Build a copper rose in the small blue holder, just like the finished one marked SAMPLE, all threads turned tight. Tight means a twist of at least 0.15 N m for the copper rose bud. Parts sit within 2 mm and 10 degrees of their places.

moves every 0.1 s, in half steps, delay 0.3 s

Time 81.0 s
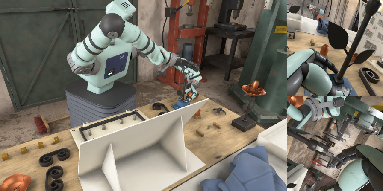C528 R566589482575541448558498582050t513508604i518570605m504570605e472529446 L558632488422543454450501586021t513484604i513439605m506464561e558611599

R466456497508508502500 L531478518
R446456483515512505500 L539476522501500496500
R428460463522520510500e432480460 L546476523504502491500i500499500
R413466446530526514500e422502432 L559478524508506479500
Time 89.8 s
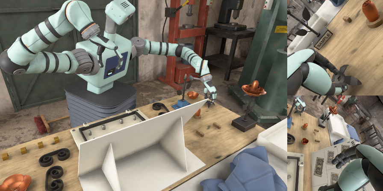C528 R472560422500600500599500483050t513508604i518570605m504570605e388556419 L596637492502600497450504587010t513476604i513444605m506464560e566590586

L498462502
L496446501
L489428502
L483414503
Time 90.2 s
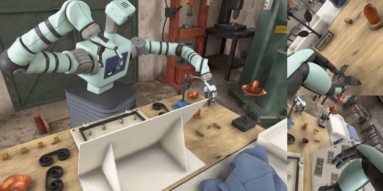C528 R472560422500600500599500483050t513508604i518570605m504570605e388556419 L595634492502600497450504587010t513476604i513444605m506464558e566589586

L475402501
L469394500
L465392501502498502500
L461392501
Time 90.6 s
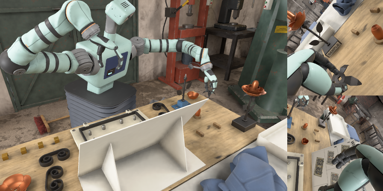C528 R472560422500600500599500483050t513508604i518570605m504570605e388556419 L593618492502600497450504587010t513476604i513444605m506464558e566581587

L453404501500498500500
L443420501
L429444500
L416468502
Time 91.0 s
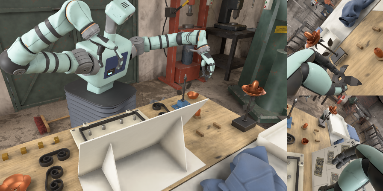C528 R472560422500600500599500483050t513508604i518570605m504570605e388556419 L585594492502600497449503586010t513476604i513444605m506464558e566569586

L426486502500498502500
L445494501
L467498502
hold
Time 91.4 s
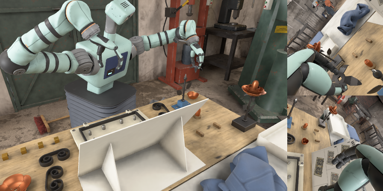C528 R472560422500600500599500483050t513508604i518570605m504570605e388556419 L569584492502600497449504586010t513476604i513444605m506464558e564561585

hold
hold
hold
L492500498
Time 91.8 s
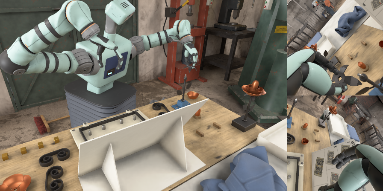C528 R472560422500600500599500483050t513508604i518570605m504570605e388556419 L563584492502600497448503585010t513476604i513444605m506464558e564559585

L483504493500498500500
L478508490
L476512487500498500500
L482516490
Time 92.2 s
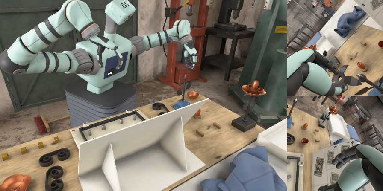C528 R472560422500600500599500483050t513508604i518570605m504570605e388556419 L562585491501600497448503585010t513476604i513444605m506464558e564559584

L489518496
R499496504 L494518501
L498518502
L498518502t501496499
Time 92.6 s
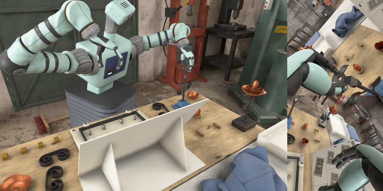C528 R472560422500600500599500483050t513508604i518570605m504570605e388556419 L558589488501600497447503585010t513476604i513444605m506464558e564559581

L499518504
L499516504
L500512502
L498510502
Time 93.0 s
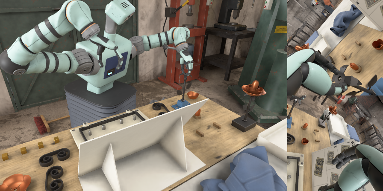C528 R472560422500600500599500483050t513508604i518570605m504570605e388556419 L557593488501600497447503585010t513476604i513444605m506464558e565561580

L498506502
hold
L499498504
hold
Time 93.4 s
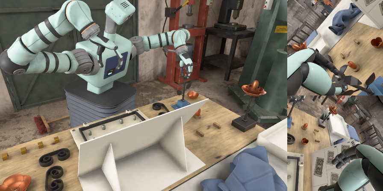C528 R472560422500600500599500483050t513508604i518570605m504570605e388556419 L557597488501600497447503585010t513476604i513444605m506464558e565563580

L500496502
R498498500500498500500t500504500i500497500m500497500 Lt501497499i500503499
R495508485499494504500t500509500i500492500m500491500 Lt500499500i500501500
R490520467498488508500t500513500i500488500m500488500 Lt500501500i500499500
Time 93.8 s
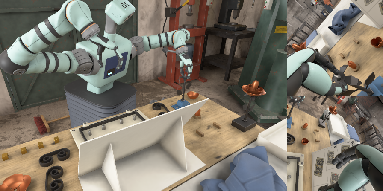C528 R472560422500600500599500483050t513508604i518570605m504570605e388556419 L557597488501600497447503585010t513476604i513444605m506464558e565564581

R485534442497478514500t500512500i500488500m500488500 L498494502t500501500i500499500
R479548420497470518500t500502500i500498500m500499500 Lt500502500i500498500
R475558410494466521500t500507499i500496499m500498499 L500494502t500503500i500497500
R471562407493464523500t500501500i500498500m500498500 L500494502t500505500i500496500m500500501
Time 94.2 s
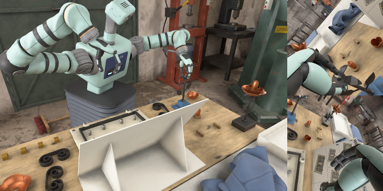C528 R471564416495600499599505491032t513517604i518561605m504561606e387557419 L557597488501600497447503585012t513477604i513443605m506464558e565564580

R465562410494464521500i500497500m500497500 L499486504m500500502
R456564414494466521500t500505499i500495499m500496499 L499478506i500498500m500500503
R444566420494468519500t500499500i500499500m500499500 L500464512t500502500m500500503
R435566426495470517500t500505499i500497499m500498499 L500454522i500499500
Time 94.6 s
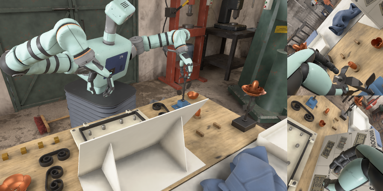C528 R465577395480598493596520517022t513522604i517557605m504558605e389557418 L557596488501600497447503585017t513481604i513440605m506464558e565563580

R428566433495474517500t500499501i500502501m500500501 L501448545
R424568438495476517500t500502500i500499500m500499500 L506446573m500500501
R418566449493482513500t500498501i500502501m500501501 L510448596502502502500
R410562458495488507500 L511450610
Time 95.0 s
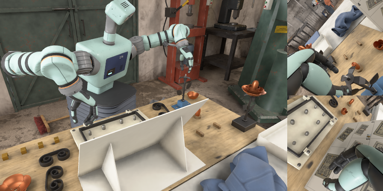C528 R452593376470594485586534539018t513524604i517554605m504555605e390557417 L557588491502600497447503585020t513483604i513438605m506464561e564559583

R403560465497492506500 L512450616504502501500
R399560472e476518510 L512450618
R403558477 L512450618
R412552479 L512450616504502503500
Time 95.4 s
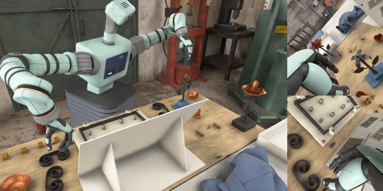C528 R433609365465591478578541548020t513523605i517555606m504556606e388559418 L559577512501600497448503585020t513483604i513438605m506464562e558555602

R432538485 L513452613
R453524491 L512456604504502503500
R476510495 L509466581
L505478556
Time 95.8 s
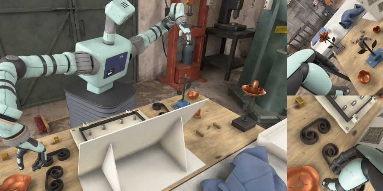C528 R412622359464591478577542549020t513523605i517556606m504556606e383562420 L562566538501600498449502586020t513483604i513438605m506464562e544553624

L504488529
hold
hold
hold
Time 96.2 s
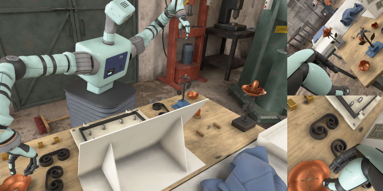C528 R408624358464591478577542548020t513523605i517556606m504556606e383563420 L563560553500600499449501586020t513483604i513438605m506464562e533553634

R501504506
R504512511
R507522516500498500500
R508532520
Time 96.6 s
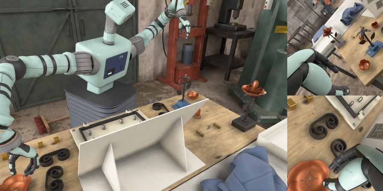C528 R408624357464591478577542548020t513523605i517556606m504556606e383563420 L563560553500600500449500586020t513483604i513438605m506464562e532553635

R505536517500498500500
R502534511
R497530506
R494524501
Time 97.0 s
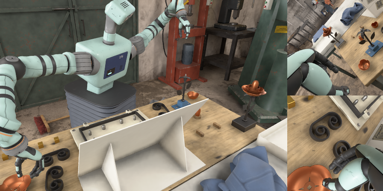C528 R410631361464591477576543549020t513523605i517556606m504556606e382563421 L563560553500600500449500586020t513483604i513438605m506464562e532553635

R494516499
R494510499
hold
hold
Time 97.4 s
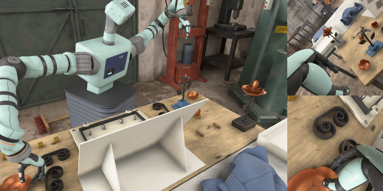C528 R409638361464591477576542550020t513523605i517556606m504556606e383563420 L563560553500600500449500586020t513483604i513438605m506464562e532553635

hold
Rt500504500i500498500m499497500
Rt500506500i500495500m500495500
Rm500495500
Rt500506500i500496500m500495500
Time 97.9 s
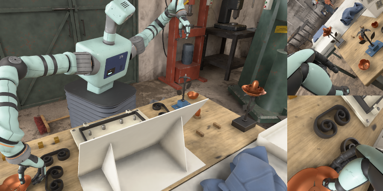C528 R409639361464591477576542550019t513523605i517554605m504555605e384563420 L563560554500600500449500586020t513483604i513438605m506464562e532553635

Rt500505500i500496500m500495500
Ri500496500m500495500
Rt500499500i500495500m500495500
Ri500495500m500495500
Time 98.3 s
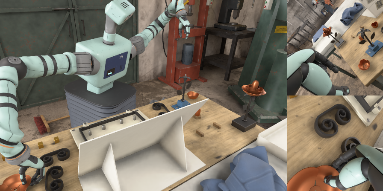C528 R409639361464591477576542550007t513529605i517549605m504549605e384563420 L563560553500600500449500586020t513483604i513438605m506464562e532553635

Rt500506498i500498499m500499499
Rt501513496i500496497m500499498
Rt501519493i500493495m500498497
Ri499492496m500497498
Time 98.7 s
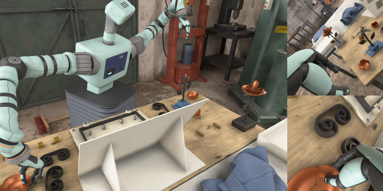C528 R409639361464591477576542550002t513529605i517544606m504543606e384563420 L563560553500600500449500586020t513483604i513438605m506464562e532553635

Rt501514495m500496498
Rt501513495
Ri500491496m501495498e509492498
hold
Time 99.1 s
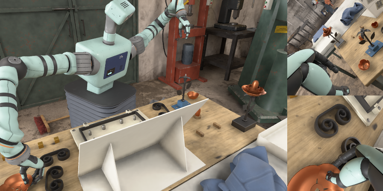C528 R409639361464591477576542549000t513535604i517544604m503544604e384563420 L563560553500600500449500586020t513483604i513438605m506464562e532553635

Re509492498
hold
hold
R500492502495500507500e502492502
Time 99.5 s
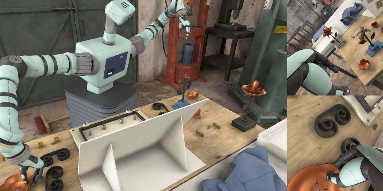C528 R409639361464591477576542550000t513534604i517544604m504544604e384562419 L563560553500600500449500586020t513483604i513438605m506464562e532553635

R501486504489500516500e497488506
R503480507482500527500
R505472505477498536500
R507462507474498540500
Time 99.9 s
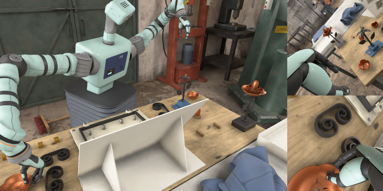C528 R409639361460588475574547548000t513535604i518544604m504544604e385560420 L563560553500600500449500586020t513483604i513438605m506464562e532553635

R512454511474498540500
R526454523477490532500
R541456539484482521500
R558460556491476513500
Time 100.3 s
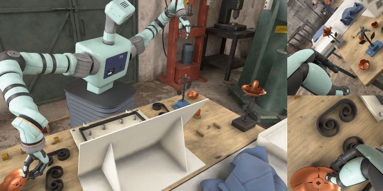C528 R409632361439569460557573538000t513534604i518543604m504543604e383558422 L563560553500600500449500586020t513483604i513438605m506464562e532553635

R572468569497468506500t502514494i499493497
R581472575500464502500
R583472575502464500500
R583474577502462500500
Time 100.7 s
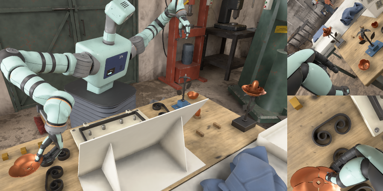C528 R420622371439554442540584536000t513534604i518543604m504543604e382557423 L563560553500600500449500586020t513483604i513438605m506464562e532553635

R583474577502462500500
R583474577502464500500
R583474575502464500500
R583474575502462500500
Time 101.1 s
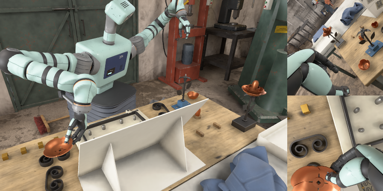C528 R439617387458553427527585545000t513534604i517543604m504543604e384556422 L563560554500600500449500586020t513483604i513438605m506464562e532553635

R583474575502462500500
R585474576502466500500e590496467
R585474576502468500500e599494471
R583472575502472500500e608494478
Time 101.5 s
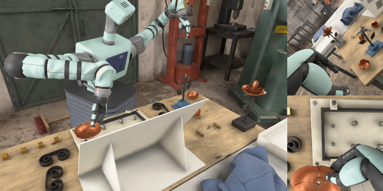C528 R459611404480553418513585551000t513534604i517543604m504543604e395558415 L563560554500600500449500586020t513483604i513438605m506464562e532553635

R583472575504478501500e616484490
R585472576502482500500t501514494m500495497e620482499
R585472576500482500500e622482512
R585472576502482500500
